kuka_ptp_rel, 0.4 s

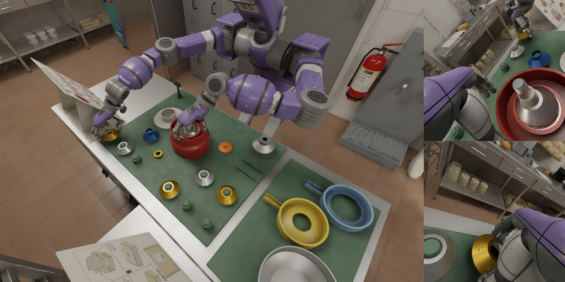R joints 122 31 -104 43 74 -53 46, 748 -336 912, 1 -1 -100, 91 -42 1, 72, tips 15 5 124, 24 92 125, 6 92 125, -10 40 63. L joints 125 32 -83 103 68 -71 45, 564 13 1011, 2 1 -100, -88 48 -2, 86, tips 15 4 124, 24 -97 125, 6 -97 126, -10 -40 66. Torso joints 377. Base. Camera 892 434 1585, -46 -44 -77, -66 75 -4

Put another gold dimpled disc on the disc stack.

R: PTP_REL {A1 6.65, A2 8.80, A3 0.39, A4 25.74, A5 -4.40, A6 -5.50, A7 6.17}
R: GRIP(57.5)
L: PTP_REL {A1 -6.00, A2 6.93, A3 0.86, A4 -7.42, A5 4.47, A6 8.20, A7 -18.62}
L: GRIP(85.8)
